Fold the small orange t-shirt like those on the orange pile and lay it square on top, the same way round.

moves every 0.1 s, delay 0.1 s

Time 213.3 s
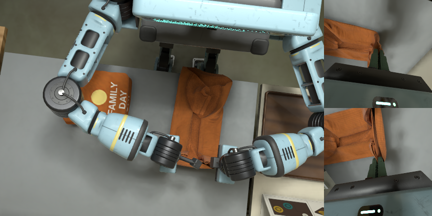C584 R511770240511599493489494401004e436710278 L547771233488599495489494401004e624731264

R502489512493500501500 L502489513493505500500
R503487515492500501500 L503488516491506500500
R503487518491500501500 L503487518490506499500
R503485518491500501500 L503485518490507499500
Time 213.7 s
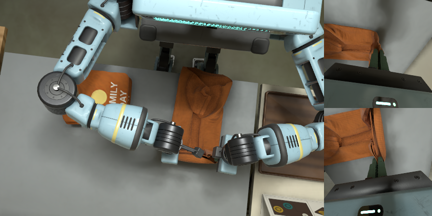C584 R512766245511598483490484402004e433705280 L548767238487598485482483403004e628729266

R503485518491500501500 L503485519490507500500
R503485518491500501500 L503485518490507500500
R503485517491499501500 L503485518490507499500
R503486515492499501500 L503487516491506499500
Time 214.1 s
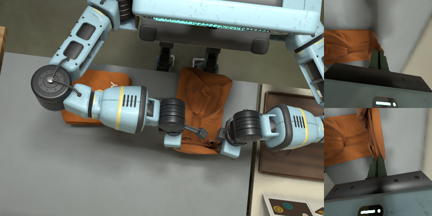C584 R513759253509595469490470405004e432699283 L549760246486595471472468409004e632726267

R503489514493500501500e502484505 L503489514492505500500
R502492511495500501500e504487504 L502492511494504500500
R501494507496500501500 L501494508496503500500
R501496503 L500496503
